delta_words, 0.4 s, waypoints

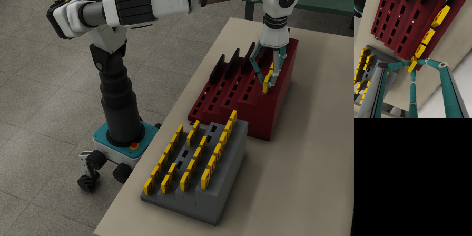R 242 756 927, 0 100 0, 91 0 -41, 16, tips 0 -11 201, 14 8 200, -13 8 200. Base. Camera 1772, -4 70 72, 100 5 0

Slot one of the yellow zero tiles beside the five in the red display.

R down 10 away 1 tipaway 0 close 15t500510497i498493498m502493499 B500500500
